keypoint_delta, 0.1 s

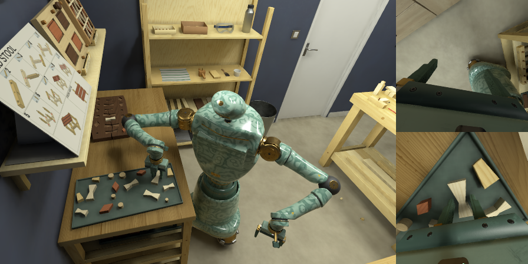R -142 978 783, 0 100 -1, 98 0 -22, 36. L 454 1168 549, 0 100 0, -90 0 43, 110. Base. Camera 1869, 5 64 76, 100 -8 0

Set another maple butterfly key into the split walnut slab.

R500500500535501491464501507 L500500500 B500500500
